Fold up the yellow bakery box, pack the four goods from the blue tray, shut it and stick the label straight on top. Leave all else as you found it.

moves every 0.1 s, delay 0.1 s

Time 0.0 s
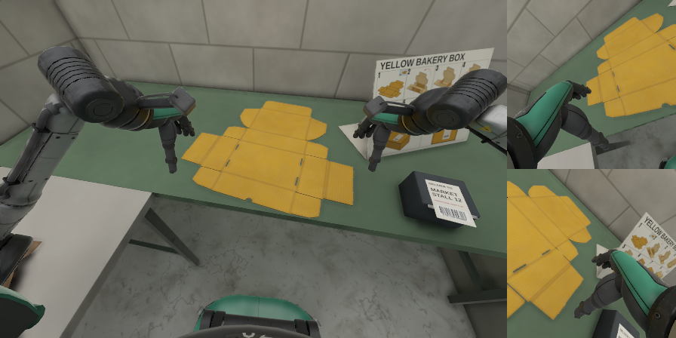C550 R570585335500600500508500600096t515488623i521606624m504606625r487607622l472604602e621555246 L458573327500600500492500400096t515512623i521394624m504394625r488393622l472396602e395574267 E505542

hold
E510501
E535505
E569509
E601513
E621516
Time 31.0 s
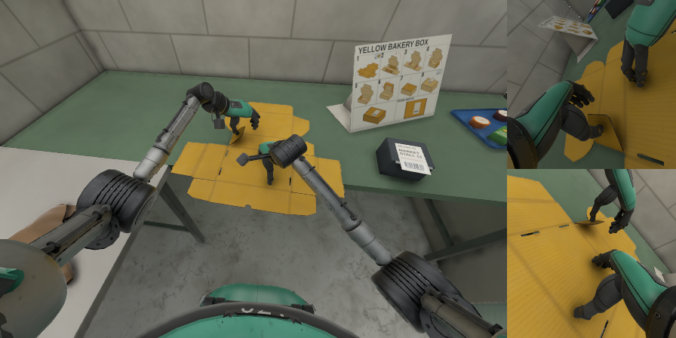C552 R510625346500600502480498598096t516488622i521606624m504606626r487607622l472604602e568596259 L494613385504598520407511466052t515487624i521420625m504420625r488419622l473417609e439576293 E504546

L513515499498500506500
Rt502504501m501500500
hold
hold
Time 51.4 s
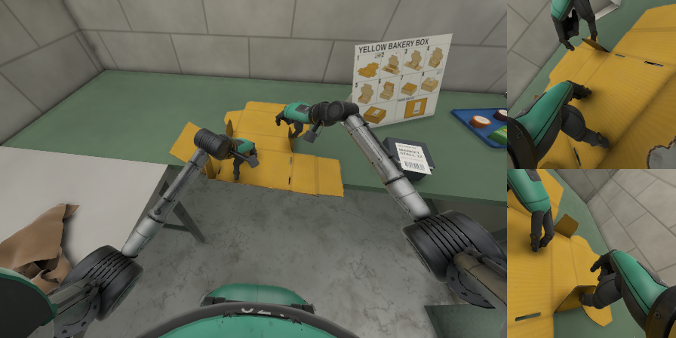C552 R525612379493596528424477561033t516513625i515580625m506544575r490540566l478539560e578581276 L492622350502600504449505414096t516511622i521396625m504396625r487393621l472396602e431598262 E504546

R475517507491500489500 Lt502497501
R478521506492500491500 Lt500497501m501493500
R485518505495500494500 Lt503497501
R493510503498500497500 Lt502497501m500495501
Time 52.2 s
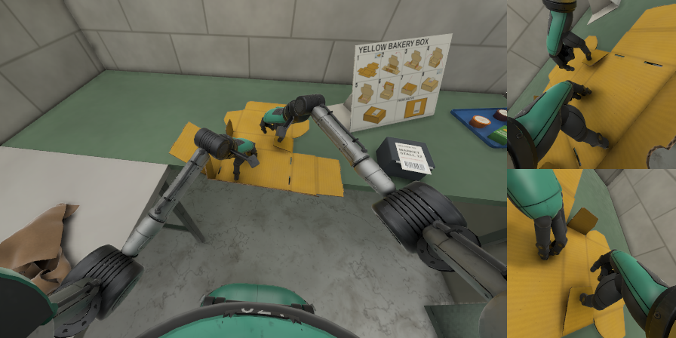C552 R517619380507598517422495563033t515514624i515580625m506544575r490540566l478539560e568576283 L493622350501600504449504414096t516511622i521396625m504389625r487393621l472396602e431598263 E504546

Lt503497501
Lm500502501
L499511499498500500500t501496501m500503501
R500501502 Lt503497501m500504501
R500502503 Lm500505501
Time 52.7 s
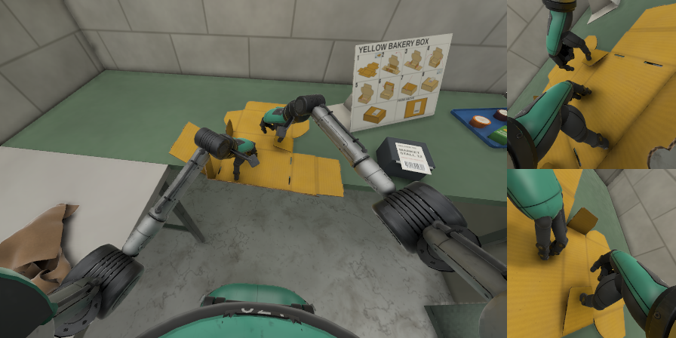C552 R517619380507598517422495563033t515514624i515580625m506544575r490540566l478539560e568576283 L493622350502600503449504414096t516512622i521396625m504390625r487393621l472396602e431598263 E504546

Rt500500501 Lt501496501m500505502
Lt503496501m499506502
Lm499507502
hold
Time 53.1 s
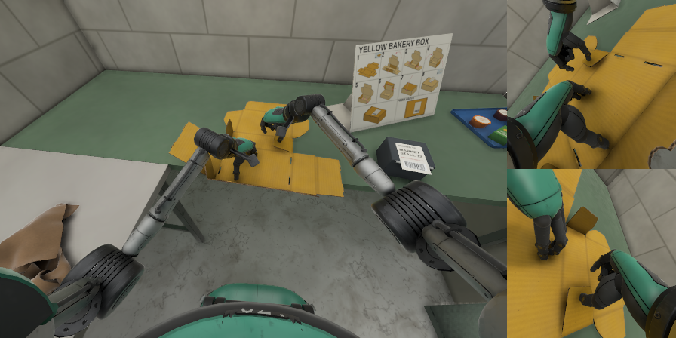C552 R517620380507598517422495563033t515514625i515580625m506544575r490540566l478539560e568576283 L493622351502600504448504415096t516513621i521396625m504390625r487393621l472396602e431598263 E504546

R500501501 Lt502496501m500508502
Lt501496501m500508502
Rt500500499 Lt503496501m500509502
Lt502496501
Lm500510502
Lt501495502
Lt499495502m499511503
Lt503495502
Lt502495501m500512502
Lm500512502
Lt499495501m500513502
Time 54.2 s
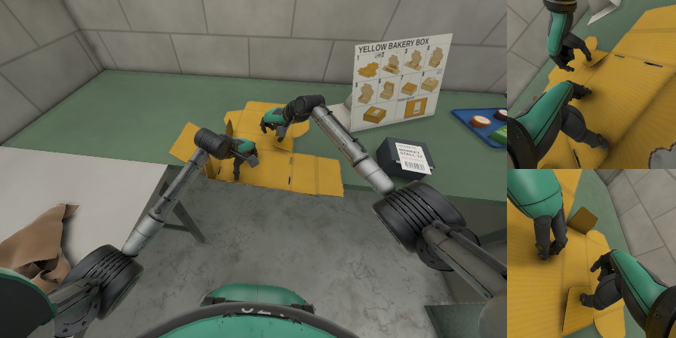C552 R517620380507598517422495563033t515513624i515580625m506544575r490540566l478539560e568576283 L493622351502600504448505415096t516513621i521396625m504391625r487393621l472396602e431598262 E504546

Lt503495502
Lm500513502
Lt502495502m500514502
Lt501495501
Lt498495501
Lt502495502m500515503
Rt500500501
hold
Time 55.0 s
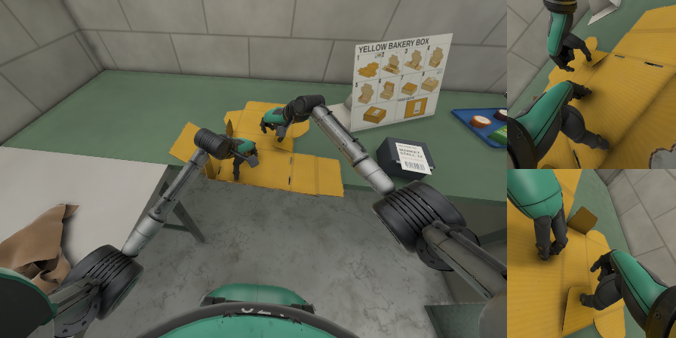C552 R517620380507598517422495563033t515513624i515580625m506544575r490540566l478539560e568576283 L493622351502600504448505414096t516514621i521396625m504392625r487393621l472396602e431598262 E504546

Lt501495502m500515502
Lt503495502m500516502
hold
Lt501495501
Rt500499499e492505498 Lt503495501
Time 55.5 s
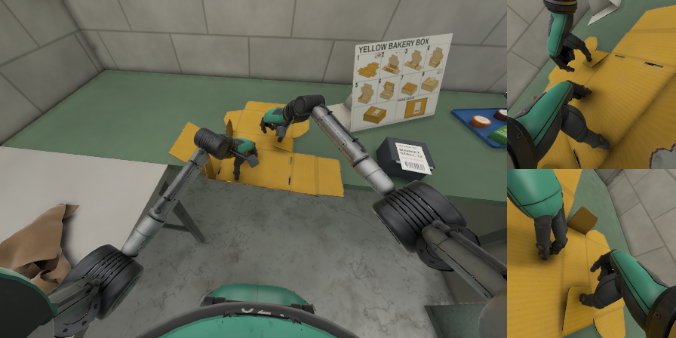C552 R517620380507598517422495563033t515513625i515580625m506544575r490540566l478539560e568576283 L493622351502600504448505415096t516513622i521396625m504395625r487393621l472396602e431598262 E504546

Re485510495 Lt502495501
Re481511494 Lt503495502
R500501501e480510494 Lt500495502m500512502
Re479509495 Lt503495502m500511502
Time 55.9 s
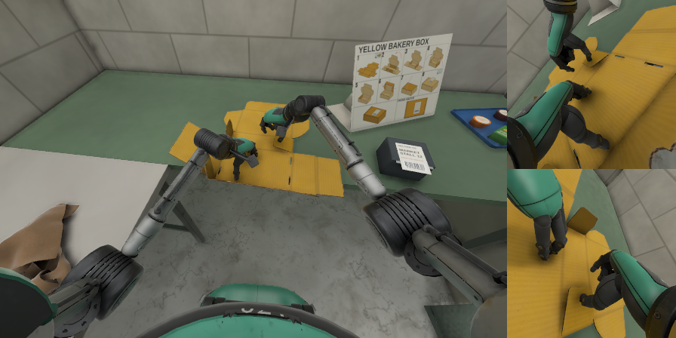C552 R517620380506598517422494563034t515513624i515580625m506544575r490540566l478539560e561580281 L493622351502600505448505415096t516513621i521396625m504396625r487393621l472396602e431598262 E504546

Rt501501500e483506496 Lt501495501
R500501501 Lt503495501
Lt501495501m500510501
Lt502495502m500510502
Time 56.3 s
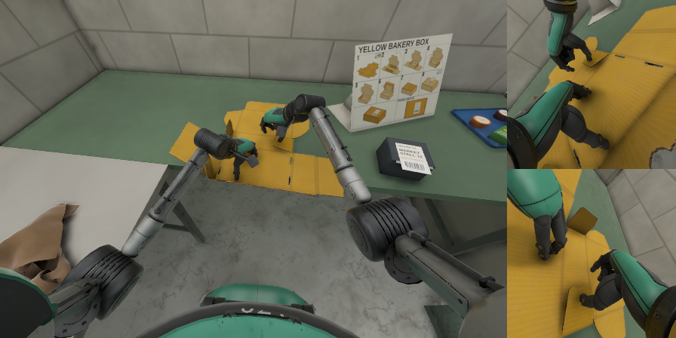C552 R517620380506598517422494563034t515513624i515580625m506544575r490540566l478539560e556581280 L493622351502600505448505415096t516513621i521396625m504395625r487393621l472396602e431598262 E504546

Lt500495502
R500501501 Lt498495501m500509502
Lt498495501
Rt500501501e508498502 Lt502495501
Re517494504 Lt499495502m500509502
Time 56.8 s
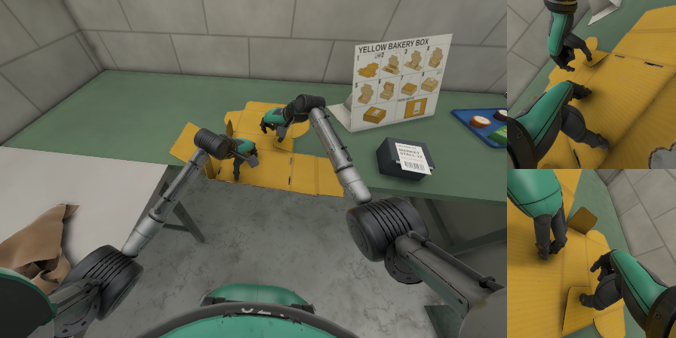C552 R517620380507598517422494563034t515513624i515580625m506544575r490540566l478539560e557581280 L493622351502600505449505414096t515513621i521396625m504395625r487393621l472396602e431598262 E504546

Re523490506 Lt503496502
R500500501e523488507 Lm500508502
Re521487507
R499501501e519486507 Lt501495501
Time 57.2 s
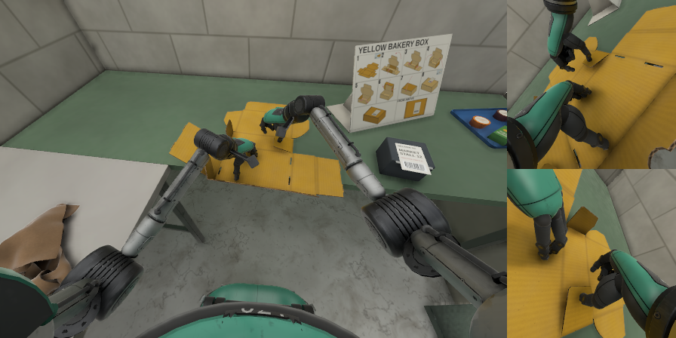C552 R517620380507598517422495563033t515514625i515580625m506544575r490540566l478539560e567577283 L493622351502600504448505414096t516513622i521396625m504395625r487393621l472396602e431598262 E504546

Rt500500499e518484508 Lt503496501
Re517483508 Lt501496501m500507501
R505495500501501503500e521488502 L499513498t500496501
R514484497505502507500 L499514498t503496501
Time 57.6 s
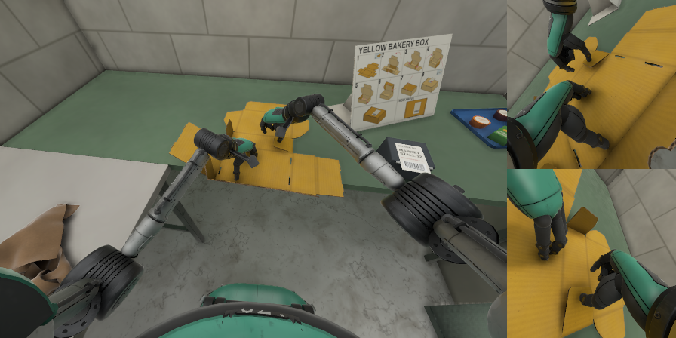C552 R517620380507598517422494563033t515514624i515580625m506544575r490540566l478539560e574570285 L493622351502600504448505415096t516513621i521396625m504395625r487393621l472396602e431598262 E504546

R523476495507502510500t500499500 L498516497t502495502m500506502
R529473494508502512500 L498517497t501495501
R535473492508502514500 L498518497t498495501
R542474488507502516500 Lt503495501m500505502
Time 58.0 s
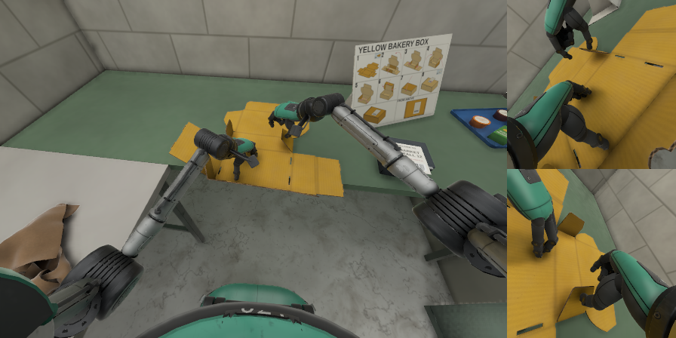C552 R526609378493596527427477564033t515513624i515580625m506544575r490540566l478539560e589573277 L493622351502600505448505414096t516513621i521396625m504395625r487393621l472396602e431598263 E504546

R544480480506503516500 Lt503495502
R540491468506505515500 Lt502495502
R534501458505506514500 Lt501495502m500504502
R529505453505507512500e537496440 Lt499495502
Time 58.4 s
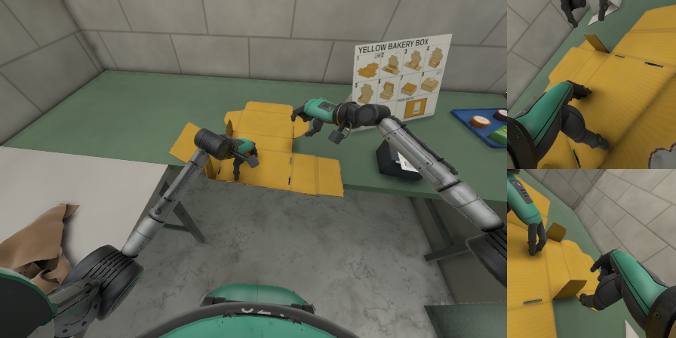C552 R542602367475589537438455564033t515513624i515580625m506544575r490540566l478539560e606576256 L493622351502600505449505414096t516513621i521396625m504395625r487393621l472396602e431598263 E504546

R522508451504507510500 Lt503495502
R515510449503506508500
R507512448502504505500 Lm500503502
R500513447502503503500 Lt501495501
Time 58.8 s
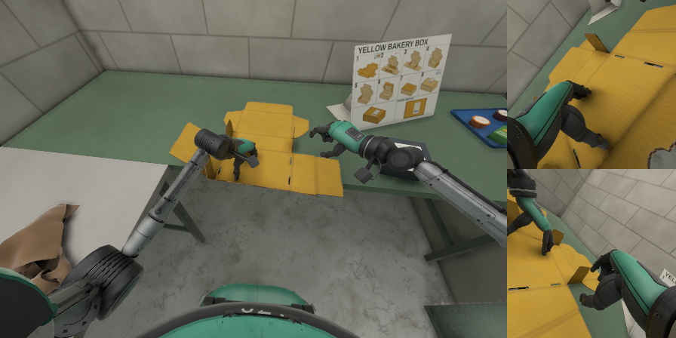C551 R550605346467583546451444567033t515513624i515580625m506544575r490540566l478539560e618569234 L493622351502600505449505414096t516513621i521396625m504395625r487393621l472396602e431598263 E504546

R495514448501503502500e506492453 Lt503496501
R493514449501503501500e497501450
R492513450501503501500e488507446 Lt502496501
R489514452501503501500e480511444 Lt501495502m500502503
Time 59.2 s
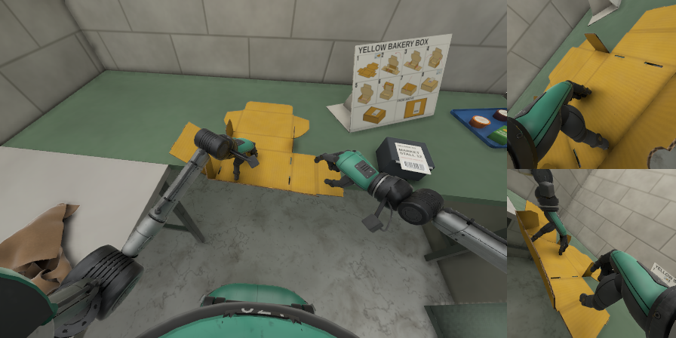C552 R548609324467581549455441567033t515513624i515580625m506544575r490540566l478539560e618568213 L493622351502600505448505414096t516513621i521396625m504395625r487393621l472396602e431598263 E504546

R481515464501504500500 Lt499495501
R467514486500504499500 Lt503496501
R465507508 Lt503496501
R481496524499500500500 Lt502496501m501502501
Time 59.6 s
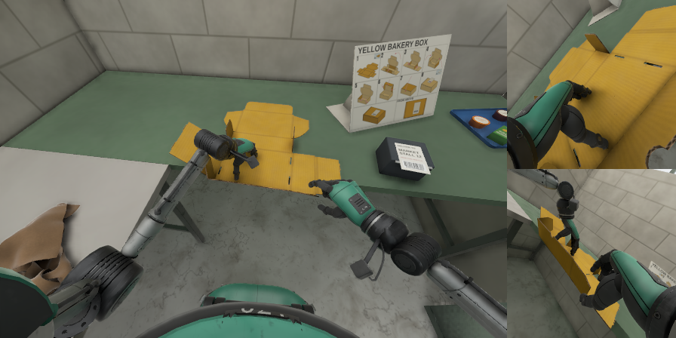C551 R538614312469580552459440568033t515513624i515580625m506544575r490540566l478539560e601583200 L493622351502600505449506414096t515512621i521396625m504394626r487393621l472396602e431598263 E504546

R500490530499498500500 L499519499t504497502
R508488532500495500500 Lt503496502
R505488533500492501500 Lt502496502m500501501
R498489534500489501500
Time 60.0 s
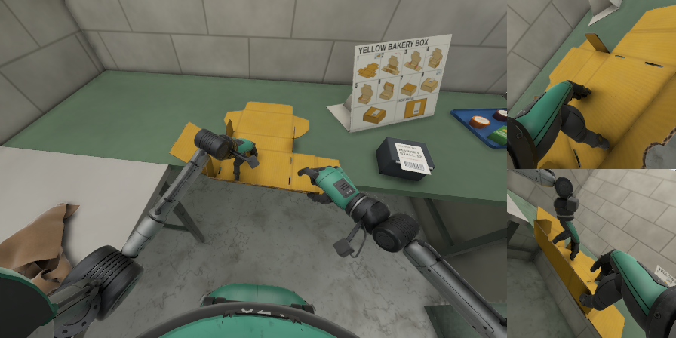C551 R536610323467580551456440566034t516513624i515580625m506544575r490540566l478539560e608582215 L493622351502600505449505414096t516513622i521396625m504395626r487393621l472396602e431598263 E504546

R490491531500488500500e526474555 Lt499495501
R482492523499489499500t500503500 Lt503496501
R473492512499490499500t500504500 Lt502495501m500500501
R468494502499491499500 Lt499495501
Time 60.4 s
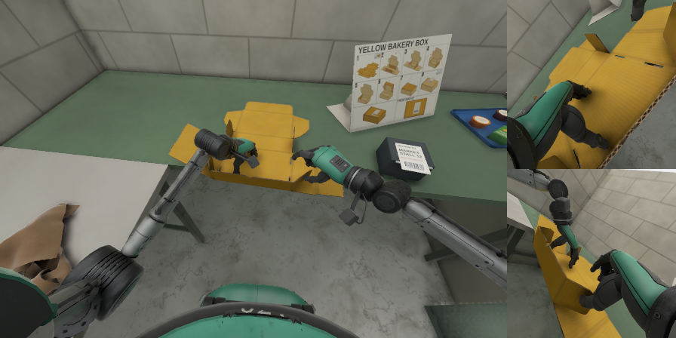C552 R531606333460580544445440559036t514510624i515580625m506544575r490540566l478539560e614576234 L493622351502600505449505414096t515513621i521396625m504395626r487393621l472396602e431598263 E504546

R466497495498492499500t501505501 Lt504495501m500499500
R468502490498492498500 Lt503496502
R470507487498493498500t502504500
R472511486498494498500 Lt502495502m500499501
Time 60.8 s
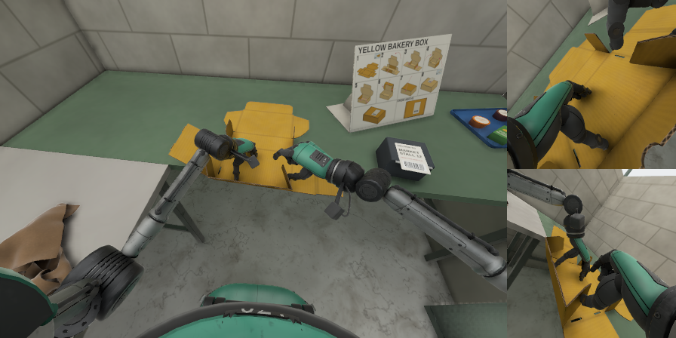C552 R517605330457582537437443553033t513513625i515580625m506544575r490540566l478539560e609581238 L493622351502600504449505414096t515513621i521396625m504395625r487393621l472396602e431598263 E504546

R485511491498498499500 Lt501495501
R511506500500504500500t503501500 Lt504495501
R535501508502509502500t502499500 Lt503496502m500499502
R547499511503511504500 Lt502496502m500499502
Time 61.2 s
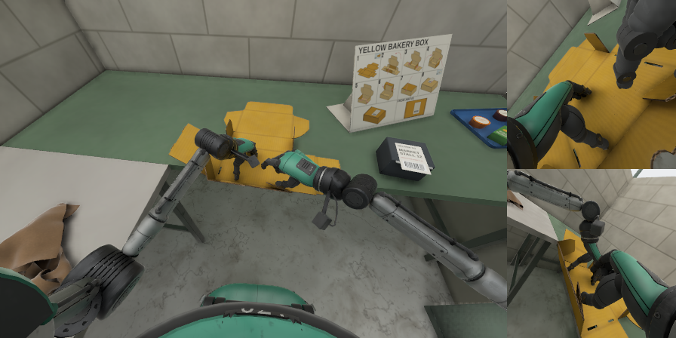C552 R516608327458583537437444554030t515517624i515580625m506544575r490540566l478539560e610580234 L493622351502600504449505414096t516512621i521396625m504394625r487393621l472396602e431598263 E504546

R549501509503513504500t501498500 Lt501496502
R546506502504515503500t499498500 Lt503496501
R538512491506516502500t499498500 Lm500498501
R531519481506517501500
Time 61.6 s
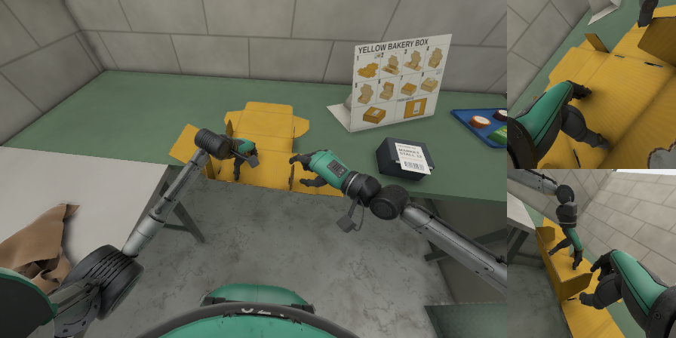C552 R535609328462578550451437561032t516515624i515580625m506544575r490540566l478539560e613577220 L493622351502600505449505414096t516513622i521396625m504395625r487393621l472396602e431598263 E504546

R524529479506517499500 Lt501495501
R516541488504517497500 Lt503496501m500497501
R507543503503514496500
R499532518502510496500 Lt502496501
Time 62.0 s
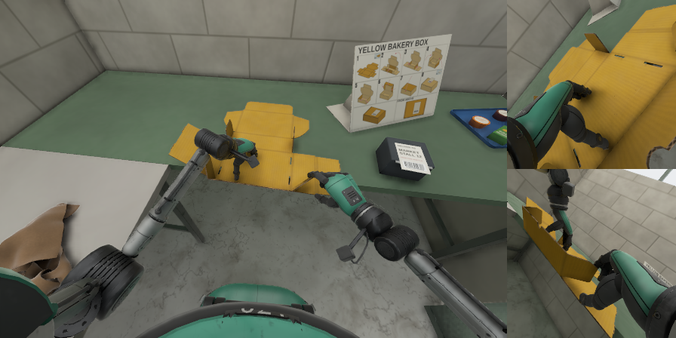C551 R544621322476574563465433566033t515514624i515580625m506544575r490540566l478539560e596588201 L493622351502600505449505414096t515512621i521396625m504394625r487393621l472396602e431598263 E504546

R495515524502506496500 Lt501496501
R492500521501503495500 Lt499496501
R489490514501501492500 Lt504496502
R486483509501500490500 Lt503496502
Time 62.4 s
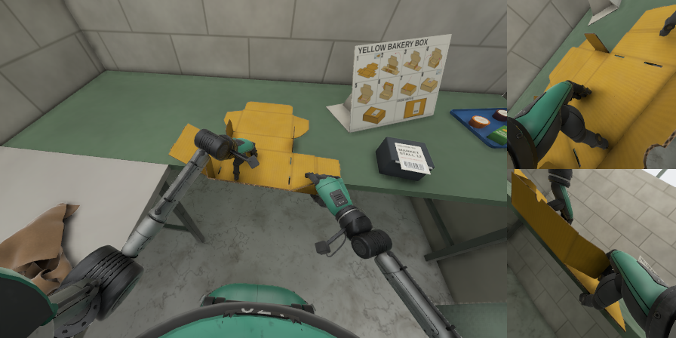C551 R543625329485573567465433566034t515512624i515581625m506543574r490540566l478539560e584596204 L493622351502600505449505414096t515512621i521396625m503394625r487393621l472396602e431598263 E504546

R483479507502500489500 Lt505496502m501497501
R481478506503501489500t500503500 Lt504496501m501497501
R479479507503502489500t500505500 Lt503496501
R477481508503502489500 Lt501496501
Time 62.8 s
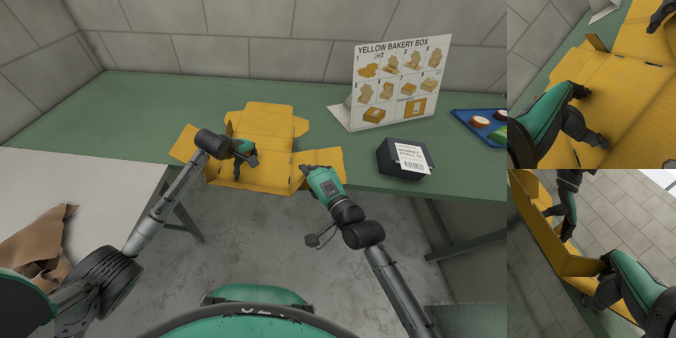C551 R537616331497572570456437564037t514510624i515580625m506544575r490540566l478539560e571600204 L493622351502600505449505414096t516512622i521396625m504394625r487393621l472396602e431598263 E504546

R475483509502502488500t501506500 Lt499496501
R475487510502503487500t502506501e463506508 Lt503497501
R482492504501503490500t502507501e480503504
R497497491499500497500e512497493 Lt502496501m501497500
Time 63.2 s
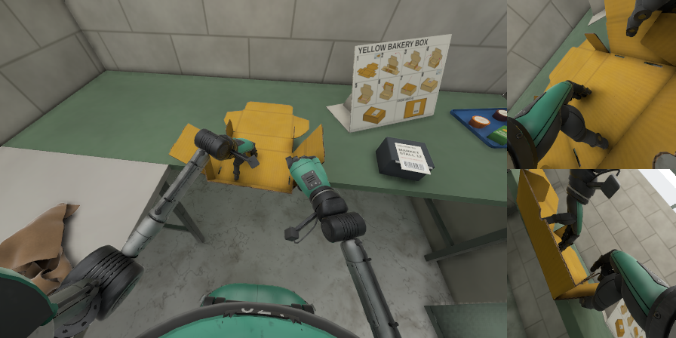C551 R528610334512569572448443564038t514508624i515580625m506544575r490540567l478539560e557603206 L493622351502600505449505414096t515512621i521396625m504394626r487393621l472396602e431598263 E504546

R510499479497497502500t502510500l501500499e536491484 Lt504497501
R516500473495496504500t503508499e543486479 Lt503496501
R512498477493494505500 Lt502496502m500496501
R503493489490490504500 Lm500496501
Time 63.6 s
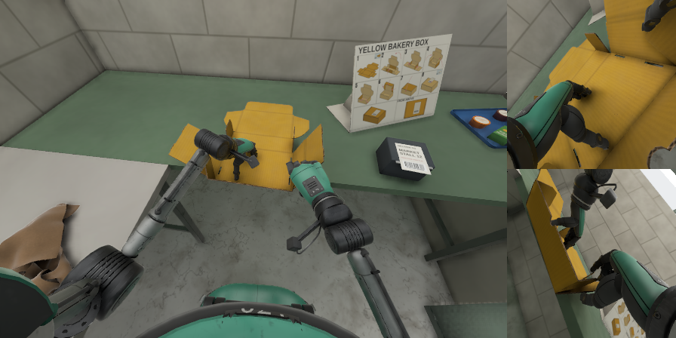C551 R532609324508572569446445564029t516518624i515580625m506544575r490540567l479539559e573598199 L493622351502600505449505414096t516512621i521396625m504394625r487393621l472396602e431598263 E504546

R497488498488487503500t499496500 Lt501496502
R495486502487486503500t499495500 Lt499496501
R495487502487486503500t499495500 Lt503497501
R495487503487486503500 Lt502496501
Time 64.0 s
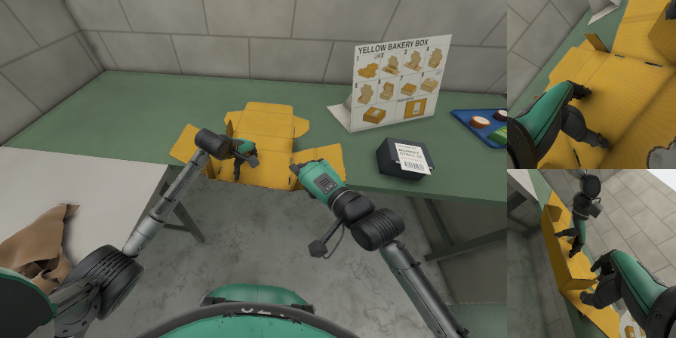C551 R531605322493582556438452562032t516515624i515580625m506544575r490540567l479539559e593593213 L493622351502600504449505414096t515512622i521396625m504394625r487393621l472396602e431598263 E504546

R495487504487486502500e529486539 Lt499496501
R495487506487486501500 Lt503496501m500496500
R497488513488486499500 Lt502496501
R503491526489487495500 Lt502496501
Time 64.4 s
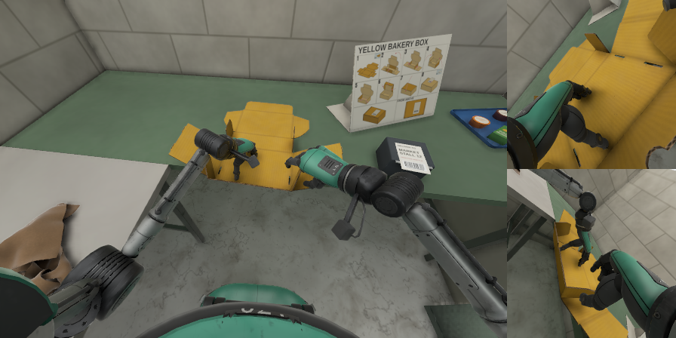C551 R528599322482591538427462556033t515514624i515580625m506544575r490540567l479539559e603588230 L493622351502600505449505414096t515512621i521396625m504394625r487393621l472396602e431598263 E504546

R507494536491488491500 Lt499496501
R508496543493488488500 Lt504497501
R508497547495488488500 Lt503497502
R509498551496488488500 Lt502496502
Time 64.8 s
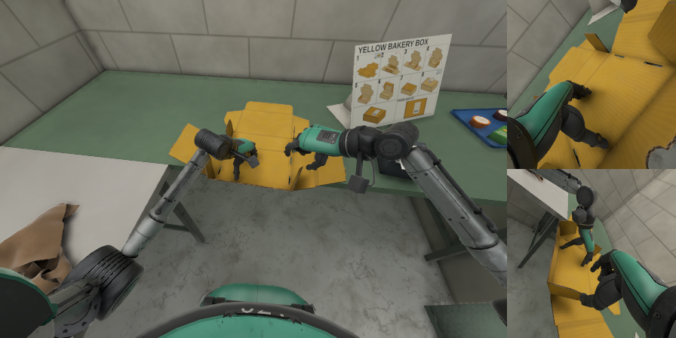C551 R531597336490597524413480546033t515514624i515580625m506544575r490540567l479539559e601582254 L493622351502600505449505414096t515512621i521396625m504394625r487393621l472396602e431598263 E504546

R510500553496489490500 Lt499496501
R510503555497491492500 Lt503496501
R509506555499492494500
R509508555500493495500 Lt503496501
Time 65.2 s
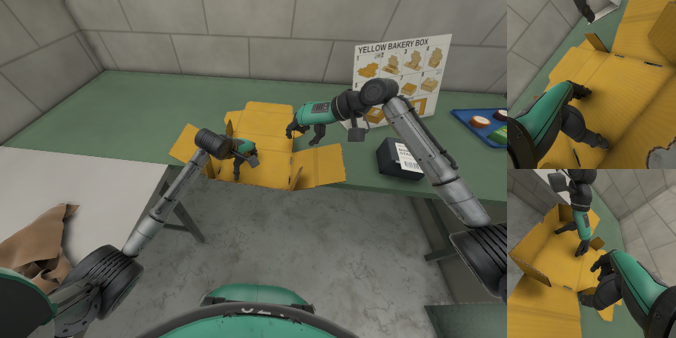C552 R536598357500598518405494532033t515514624i515580625m506544575r490540567l479539559e591574274 L493622351502600504449505414096t515512621i521396625m504394625r487393621l472396602e431598263 E504546

R508510551499494496500 Lt501496502m500496501
R507515543499495496500 Lt499496501
R505515530500496497500 Lt503496502
R503511516 Lt503496501
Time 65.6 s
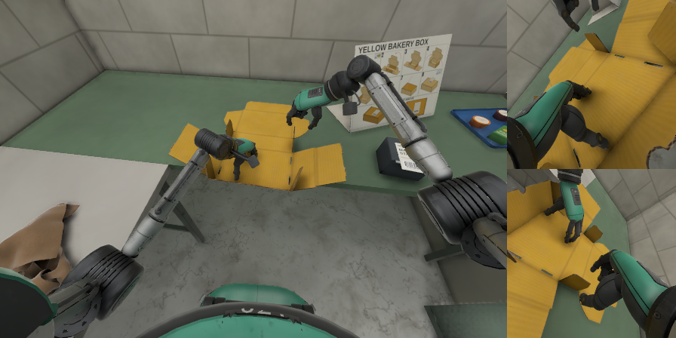C552 R539602375503599516403500523033t515514624i515580625m506544575r490540567l479539559e580565287 L493622351502600505449505414096t515512622i521396625m504394625r487393621l472396602e431598263 E504546

Lt502496501
Lt499496501
Lt503496501
hold
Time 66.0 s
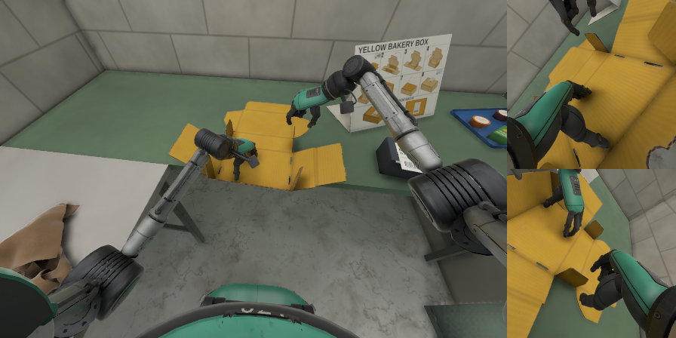C551 R539603377504598517402500522033t515514624i515580625m506544575r490540567l479539559e579565287 L493622351502600505449505414096t515512621i521396625m504394625r487393621l472396602e431598263 E504546

Lt502496501
R500503504 Lt501496501
Lt499496501
Lt503497501
hold
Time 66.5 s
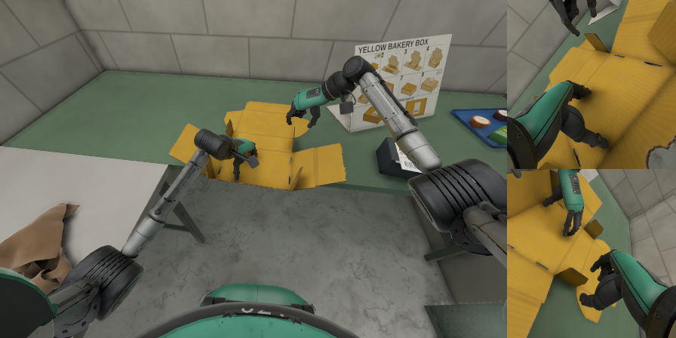C552 R539603377504598517402500522033t515514624i515580625m506544575r490540567l479539559e579565287 L493622351502600505449505414096t515512621i521396625m504394625r487393621l472396602e431598263 E504546

hold
Lt499496502
Lm500495500
Lt503496502
Lt503496501
Lt503496501
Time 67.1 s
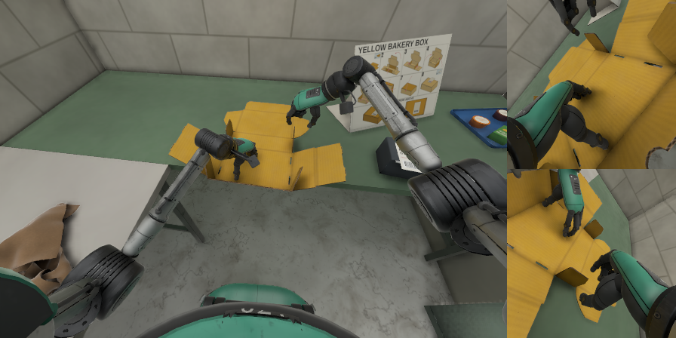C552 R539603377504598517402500522033t515514624i515580625m506544575r490540567l479539559e579565287 L493622351502600504449504414096t515512622i521396625m504391625r487393621l472396602e431598263 E504546

Lt499495501m500498500
Lt503496501m500499500
Lm500500501
hold
Lt501496502i500498499m500501502
Lt503496502
Lt502496502
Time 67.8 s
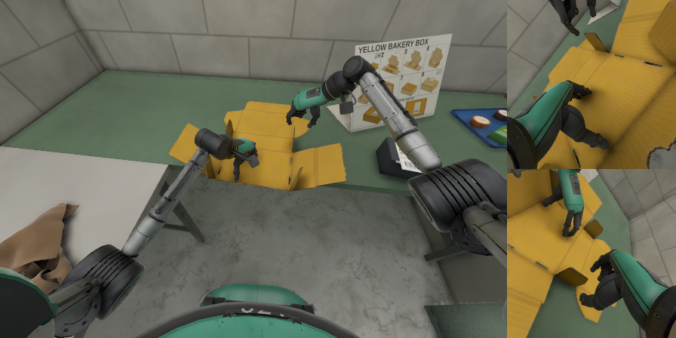C552 R539603377504598517402500522033t515514624i515580625m506544575r490540567l479539559e579565287 L493622351502600504449504414096t515513622i521398625m504392625r487393621l472396602e431598263 E504546

Lt501496501m500502501
Lt504496501
Lt503496502m500502502
Lt501495502
Lt504495501i501495498m500503502
R500503502t500505500i500495500 L498519498i500496499
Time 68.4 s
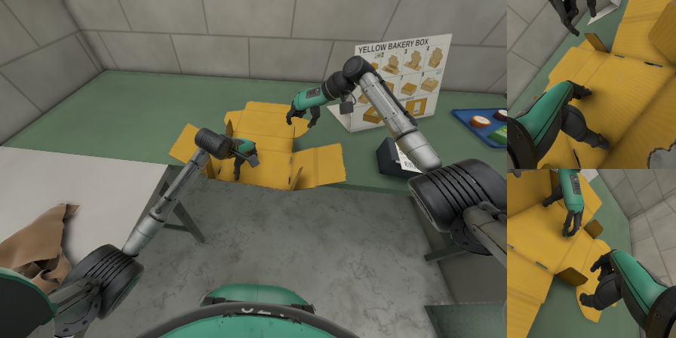C552 R539603377504598517402500522033t515514624i515580625m506544575r490540567l479539559e579565287 L493622351502600504449505414096t515513622i521398625m504392625r487393621l472396602e431598263 E504546

R499505502 L498521498t503495501
R499506502t500505500i500495500 Lt501495502m500504502
R498506503t500504500i500495500 Lt499494502
R499507503i500495500 Lt503495502
